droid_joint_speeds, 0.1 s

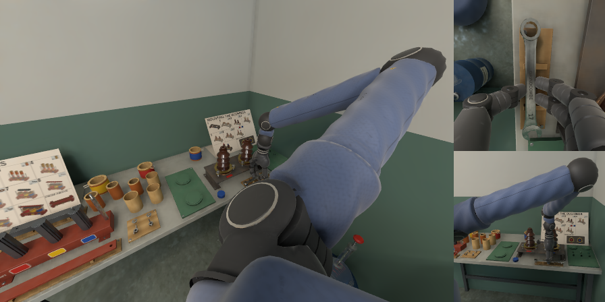R joints 54 130 -85 123 -56 5 124, 174 -802 24, 4 -2 -100, 79 -62 5, 12, tips 0 -15 175, 15 17 177, -15 20 177. Torso joints 614. Base. Head -68 32. Camera 84 -92 642, 32 -78 -53, -93 -38 0

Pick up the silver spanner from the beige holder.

[-0.01, 0.02, 0.02, 0.00, 0.00, 0.02, -0.05, 1.00, 0.000, 0.000, 0.000, 0.000, 0.000, 0.000, 0.000, 0.000, 0.000, 0.000, 0.000, 0.000, 0.00, 0.00, 0.00]
